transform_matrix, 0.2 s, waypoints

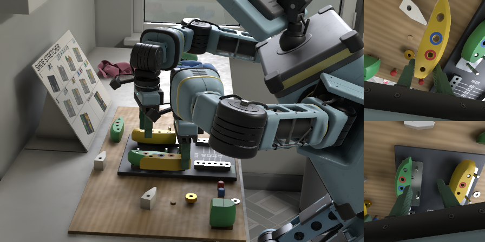R 525 43 117, 1 0 -100, 32 -95 0, 51. L 411 199 107, -1 1 -100, 16 -99 -1, 35. Base. Camera 379 1466 757, 3 -92 -39, -100 -5 3
right matrix: 0.946 0.324 0.012 0.525 0.324 -0.946 0.003 0.043 0.013 0.001 -1.000 0.117; gripper: 0.051
left matrix: 0.987 0.162 -0.008 0.411 0.162 -0.987 0.007 0.199 -0.007 -0.008 -1.000 0.107; gripper: 0.035
base: 0.000 0.000 0.000

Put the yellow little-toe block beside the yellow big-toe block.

right matrix: 0.380 0.925 -0.001 0.595 0.925 -0.380 0.005 -0.104 0.005 -0.003 -1.000 0.100; gripper: 0.046
left matrix: 0.987 0.161 0.002 0.441 0.161 -0.987 0.000 0.022 0.002 0.001 -1.000 0.118; gripper: 0.029
